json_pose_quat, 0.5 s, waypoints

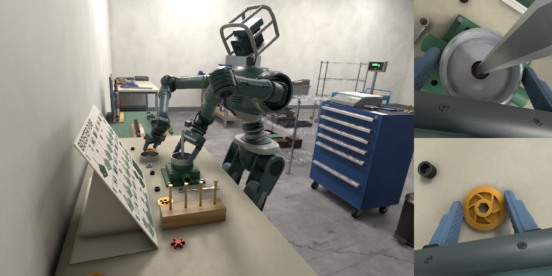R 454 -307 17, 18 -57 -81, -95 -30 0, 55. L 410 82 97, 60 10 -80, 17 -99 0, 110. Base. Camera 819 1100 523, -44 -85 -29, -89 45 4
{"right": {"position": [0.454, -0.307, 0.017], "rotation": [0.186, 0.768, -0.560, 0.250], "gripper": 0.055}, "left": {"position": [0.410, 0.082, 0.097], "rotation": [0.026, -0.944, -0.082, -0.317], "gripper": 0.110}, "base": [0.000, 0.000, 0.000]}

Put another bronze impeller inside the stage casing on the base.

{"right": {"position": [0.453, -0.300, 0.042], "gripper": 0.045}, "left": {"position": [0.395, 0.080, 0.118], "rotation": [0.026, -0.945, -0.082, -0.317]}}
